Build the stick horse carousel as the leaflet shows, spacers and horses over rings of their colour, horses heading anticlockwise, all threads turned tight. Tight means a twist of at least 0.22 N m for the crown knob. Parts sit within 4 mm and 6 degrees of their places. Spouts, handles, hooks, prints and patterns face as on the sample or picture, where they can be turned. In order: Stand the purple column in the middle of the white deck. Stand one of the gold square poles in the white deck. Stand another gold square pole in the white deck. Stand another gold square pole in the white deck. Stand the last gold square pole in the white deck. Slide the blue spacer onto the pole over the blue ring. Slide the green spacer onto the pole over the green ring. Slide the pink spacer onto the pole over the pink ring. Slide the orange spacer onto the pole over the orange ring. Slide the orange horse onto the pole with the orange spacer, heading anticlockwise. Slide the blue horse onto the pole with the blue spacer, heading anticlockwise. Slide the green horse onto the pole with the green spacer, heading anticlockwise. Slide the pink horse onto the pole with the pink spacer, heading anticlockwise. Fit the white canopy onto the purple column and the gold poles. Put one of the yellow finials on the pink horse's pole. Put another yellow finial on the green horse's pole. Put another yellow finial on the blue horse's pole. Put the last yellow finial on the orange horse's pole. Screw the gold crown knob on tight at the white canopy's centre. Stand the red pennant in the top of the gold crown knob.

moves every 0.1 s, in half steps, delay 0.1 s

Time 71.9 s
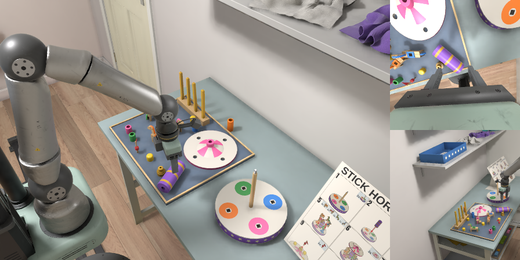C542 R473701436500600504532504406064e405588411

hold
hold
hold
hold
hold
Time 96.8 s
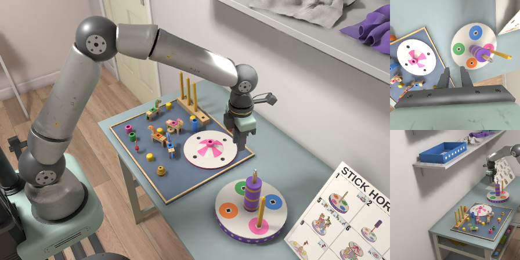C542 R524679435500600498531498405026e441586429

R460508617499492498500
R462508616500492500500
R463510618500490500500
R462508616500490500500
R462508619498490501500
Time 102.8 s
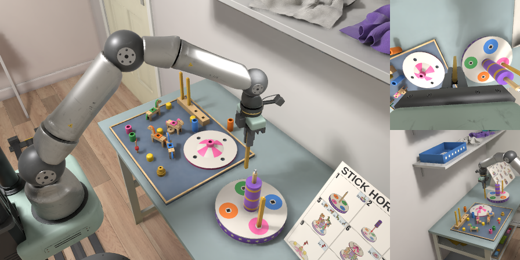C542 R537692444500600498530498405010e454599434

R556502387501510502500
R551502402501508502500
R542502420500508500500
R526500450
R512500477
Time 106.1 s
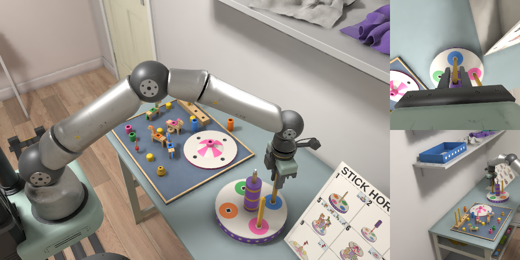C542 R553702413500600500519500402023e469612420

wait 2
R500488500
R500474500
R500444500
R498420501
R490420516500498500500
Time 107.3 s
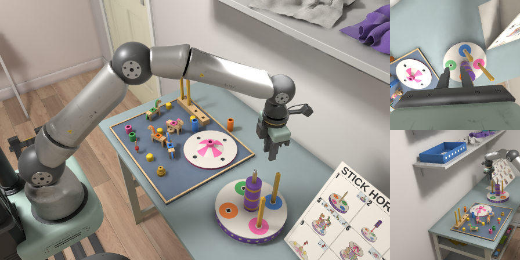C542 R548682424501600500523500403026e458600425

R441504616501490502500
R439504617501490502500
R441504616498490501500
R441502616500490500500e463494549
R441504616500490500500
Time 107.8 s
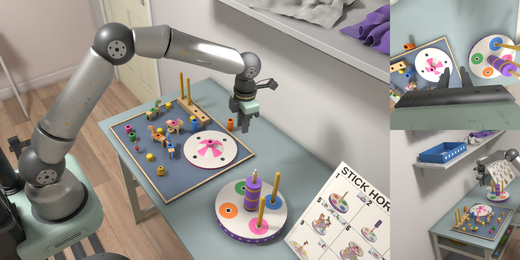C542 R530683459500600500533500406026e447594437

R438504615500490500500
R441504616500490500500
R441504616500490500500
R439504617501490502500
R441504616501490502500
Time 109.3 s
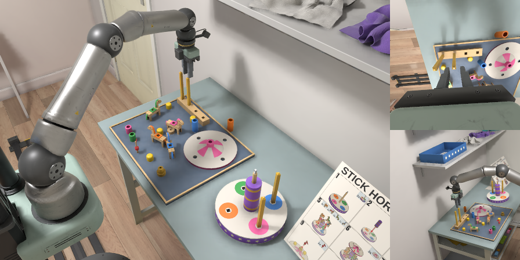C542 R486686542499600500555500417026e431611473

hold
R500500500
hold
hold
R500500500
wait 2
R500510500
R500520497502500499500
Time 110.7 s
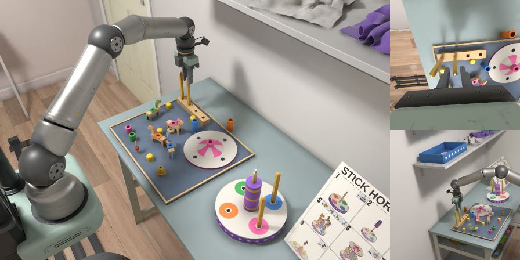C542 R485695543500600500555500417026e431612474

R500526500
R500510500
hold
R500500500500498500474
hold
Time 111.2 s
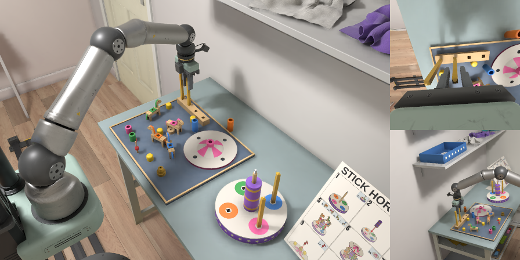C542 R485701543500600500555500417026e432614475

hold
hold
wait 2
R500488500
R502474499
R502448493500502500500
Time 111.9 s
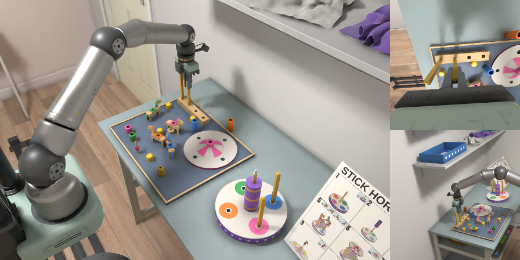C542 R485700543500600500556500417010e432614475

R506430482
R511440451500504500500
R518464419500506500500e487442456
R525484393500508500500
R527494380500510500500
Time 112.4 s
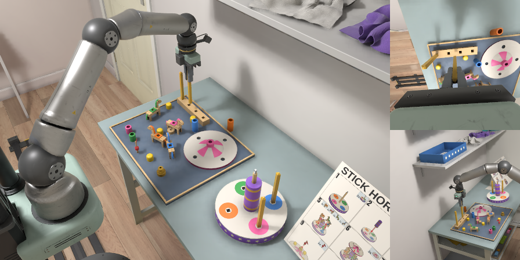C542 R488686532500600501553500415010e429603467

R529500373498512501500
R531500372498512501500
R529500373497510500500
R529500373497510500500
R529500373500510500500
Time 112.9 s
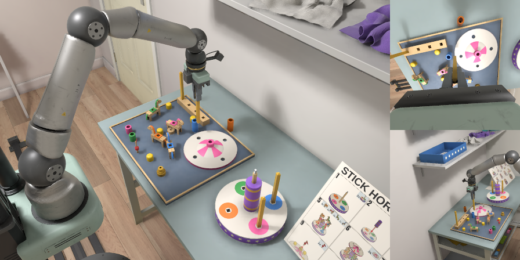C542 R496686498500600501545500410010e429589450

R531500372500510500500
R529500373500510500500
R530500375500510500500
R529504373498512501500
R529508373498512501500
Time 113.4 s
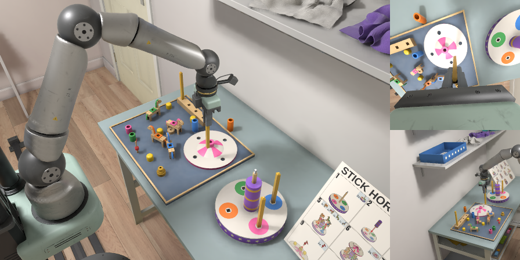C542 R503686467500600501537501407010e430583435

R529512376500510500500
R529514376500510500500
R530516375499510498500
R529516376499510498500e529508473
R525514384500510500500
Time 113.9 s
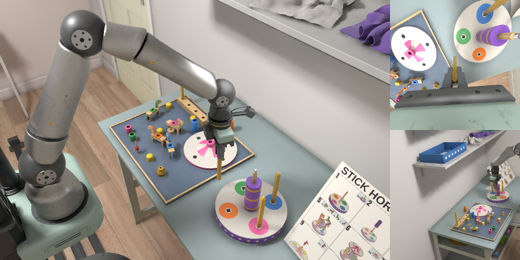C542 R512689429500600501526501403010e435582425

R522514403498508501500
R515510435498506501500
R508506469
R504504489
R500502494
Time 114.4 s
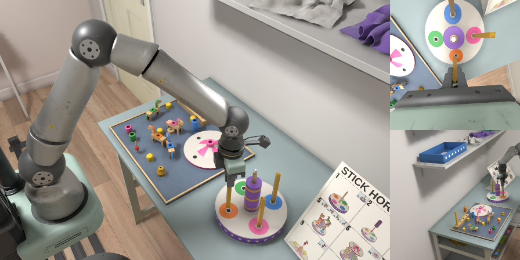C542 R517692407499600500520500402010e442585419

hold
hold
hold
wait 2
R501508502500500497500
R501514502
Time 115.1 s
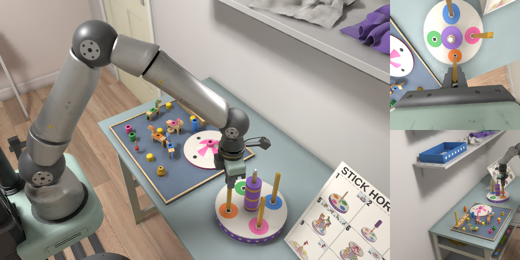C542 R517693406500600500520500402010e442585419

R500516500
R500516500
R500520500
R501526502
R501532502
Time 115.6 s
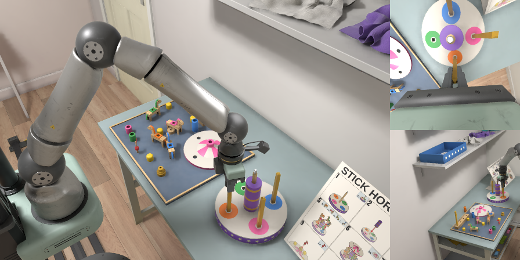C542 R517697406501600500520500402010e444586419

R501534502
R500532500
R500528500
R500500500500500500500
hold
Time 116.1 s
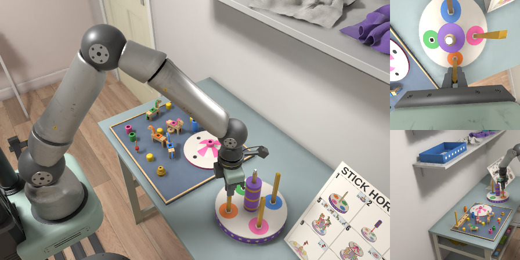C542 R517701406500600500520500402010e446588420

hold
hold
hold
R500500500500500500513
hold
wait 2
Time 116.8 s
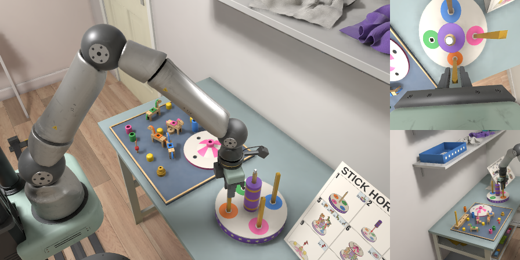C542 R517701406500600500520500402023e446588420

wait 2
R500490500
R500476500
R500448500
R500426503
R496424514
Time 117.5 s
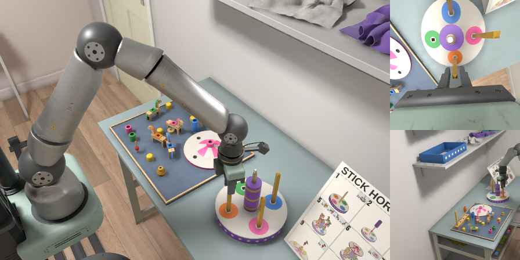C542 R517695406500600500520500402023e443586419

R493438532500498500503
R485464563500494500500
R477488593500492500500
R471502614500492500500
R467504619501492502500
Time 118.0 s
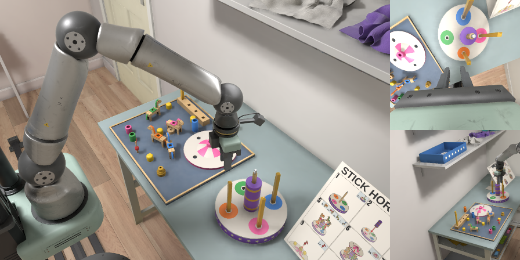C542 R514682419501600500523500403026e434581421

R469504621501490502500
R469504621500490500500
R467504622500492500500
R469502621500492500500
R469502621500490500500
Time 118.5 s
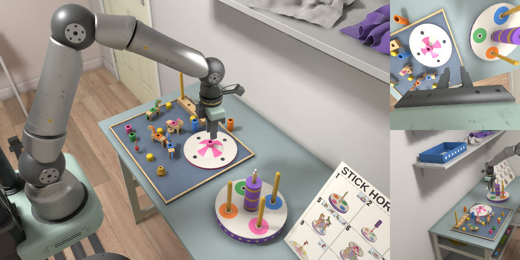C542 R505683453501600500531500405026e428580431

R467504622501490502500
R469504621501492502500
R470504622500492500500
R467504622500490500500e494526558
R469504621500490500500
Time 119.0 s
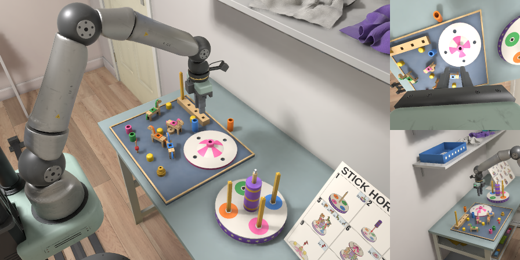C542 R497684483500600500538500408026e427585443

R469504621502490499500
R469504621503490500500
R469502621501492502500
R469504621500492500500
R469504621500490500500
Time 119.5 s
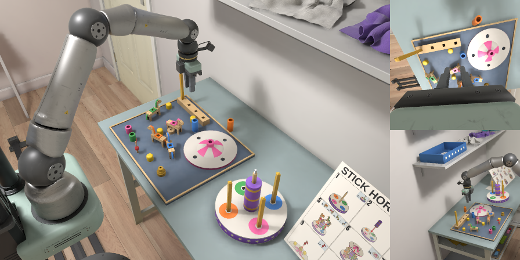C542 R487684520500600500547500412026e427595460

R469502621502490499500
R471504608502492499500
R477502590500494500500
R487502558501496502500
R493502529
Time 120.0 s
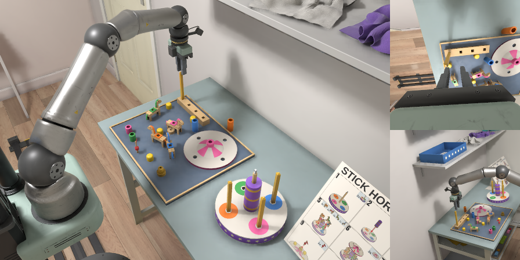C542 R479685550500600499554499416026e429614476

R496498511502498499500
R500500506
hold
hold
hold
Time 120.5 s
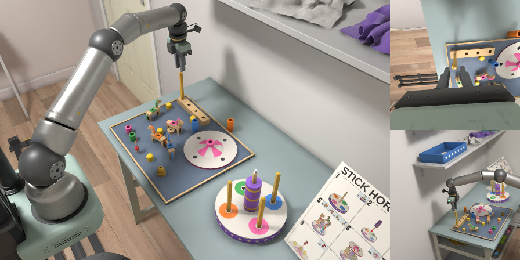C542 R478685554500600500556500417026e429618479

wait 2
R500508500
R500520500
R499534498
R497542500
R498546501503500500500
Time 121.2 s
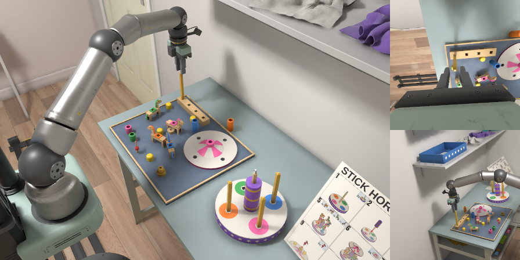C542 R478690554500600500555500417026e429618479

R500546500
R502536499
R500526500
R500514500
hold
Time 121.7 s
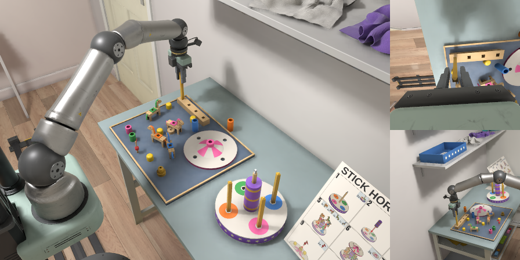C542 R478700554500600501555501417026e430620480

hold
R500500500500500500474
hold
hold
hold
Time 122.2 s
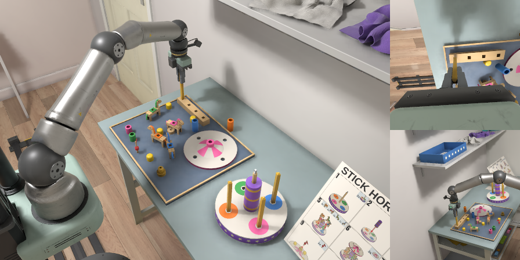C542 R478701554500600501555501417010e430620480

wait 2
R500488500
R502472499
R503448495
R507432484500502500500
R518440456498504501500
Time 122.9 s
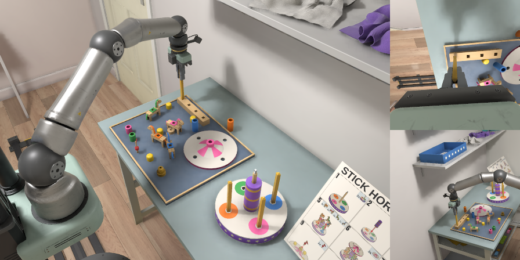C542 R478695554500600501556501417010e429618479

R530464427498508501500
R542486404500510500500
R546494388500510500500
R550500382500510500500e502446446
R550500382499510498500
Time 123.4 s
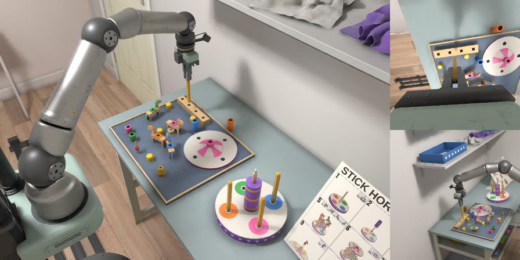C542 R487686533500600501549501413010e430603466

R550500382497510500500
R551500381498510501500
R550500382500510500500
R548498383500510500500
R551500384500512500500
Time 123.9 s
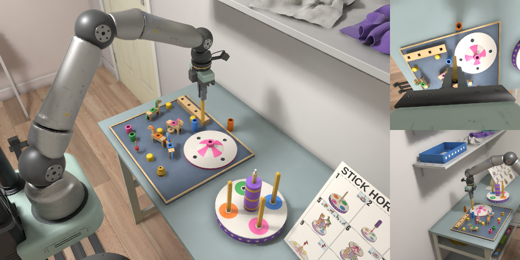C542 R501686500500600501541501409010e432592452

R552502382498512501500
R548504383498510501500
R548508383499510498500
R550512382499510498500
R550514382500510500500
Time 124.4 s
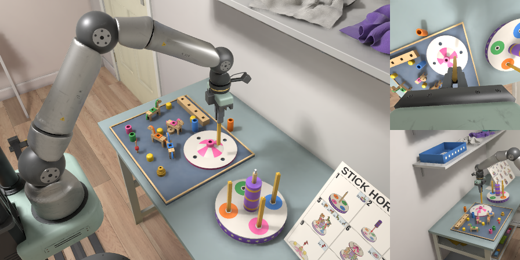C542 R515687468500600501531501405010e438589439

R549516385500510500500
R549516385500510500500
R544516394500510500500
R538516408499510498500
R525510442
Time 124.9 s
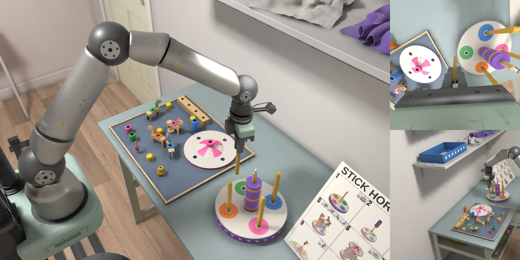C542 R528691436500600501522501402010e448591429

R512506471
R504502489
R502502496500502500500
hold
R500500500
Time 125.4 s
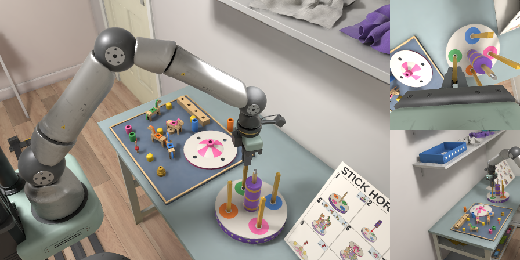C542 R532693428500600500519500402010e451593426

hold
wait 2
R500508500500498500500
R500514500
R500516500
R500516500
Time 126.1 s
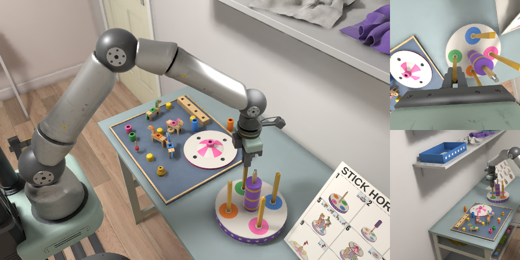C542 R532695428500600500520500402010e451594426

R500520500
R500526500
R500530500
R500532500
R500530500
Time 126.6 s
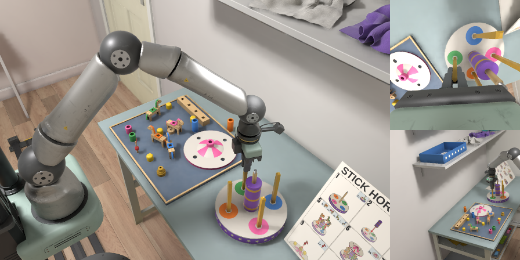C542 R532700427501600500520500402010e453595427

R500528500
R500524500
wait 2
R500520500
R500512500500500500513e502506509
R500506500
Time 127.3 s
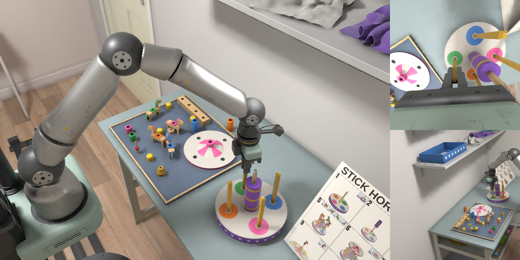C542 R532701427500600500520500402010e454596427

R500500500
hold
hold
hold
hold
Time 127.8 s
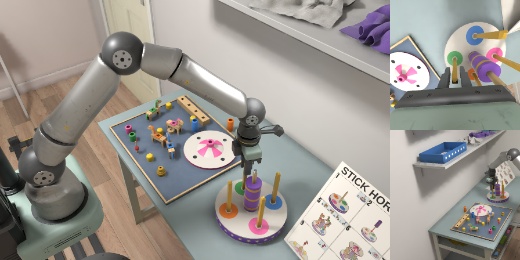C542 R532701427500600500520500402023e454596428

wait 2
R500490500
R500474500
R500446500
R500424503
R493422514500496503500
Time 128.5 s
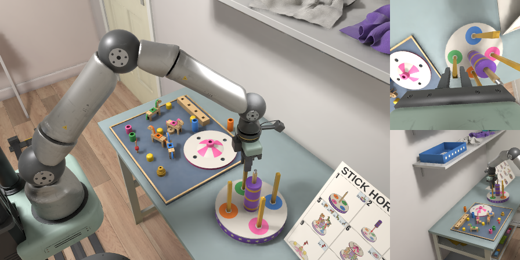C542 R532697427500600500520500402023e451594427

R485440529500490506519
R471472556498482510500
R456502581496474514500
R449526598493468516500
R447540602493466516500
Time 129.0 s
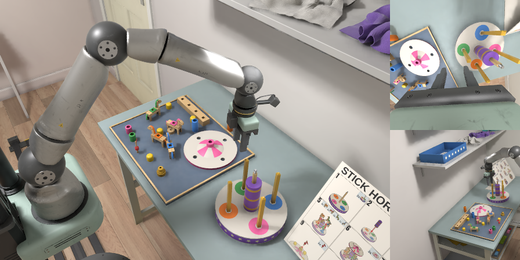C542 R525683439494600498532500405042e446591430

R449546604491466518500
R447546602490468516500
R447546602490468516500
R448546599490466513500
R449548601489466512500
